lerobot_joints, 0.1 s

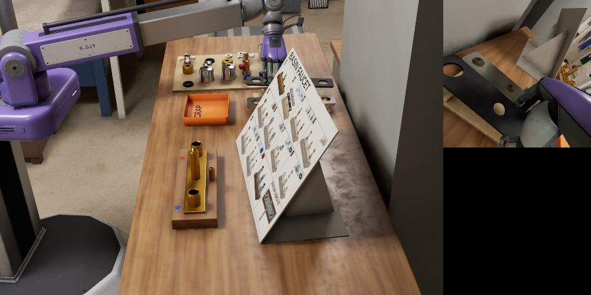R joints -18 96 285 -37 -101 96, 802 125 62, 0 0 -100, 11 -99 0, 50, tips 16 15 122, 21 80 123, 3 80 123, -13 79 119, -28 76 107. Torso joints 530. Camera 832 -1480 824, -11 84 -53, 99 11 -4
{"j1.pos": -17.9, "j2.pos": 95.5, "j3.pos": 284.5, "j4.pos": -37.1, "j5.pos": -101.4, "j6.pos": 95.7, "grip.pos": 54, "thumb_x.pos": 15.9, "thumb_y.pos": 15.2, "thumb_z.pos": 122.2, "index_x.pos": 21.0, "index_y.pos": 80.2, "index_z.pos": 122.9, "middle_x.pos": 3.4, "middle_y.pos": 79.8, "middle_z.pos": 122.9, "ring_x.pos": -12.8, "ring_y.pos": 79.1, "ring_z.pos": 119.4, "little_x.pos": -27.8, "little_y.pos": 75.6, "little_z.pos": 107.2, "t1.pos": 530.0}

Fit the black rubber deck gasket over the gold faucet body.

{"j1.pos": -17.9, "j2.pos": 95.2, "j3.pos": 283.7, "j4.pos": -37.1, "j5.pos": -101.1, "j6.pos": 95.9, "grip.pos": 38, "thumb_x.pos": 16.0, "thumb_y.pos": 49.2, "thumb_z.pos": 111.2, "index_x.pos": 20.6, "index_y.pos": 58.4, "index_z.pos": 119.8, "middle_x.pos": 3.8, "middle_y.pos": 67.3, "middle_z.pos": 120.3, "ring_x.pos": -12.5, "ring_y.pos": 74.3, "ring_z.pos": 118.8, "little_x.pos": -27.8, "little_y.pos": 76.3, "little_z.pos": 107.5, "t1.pos": 548.5}
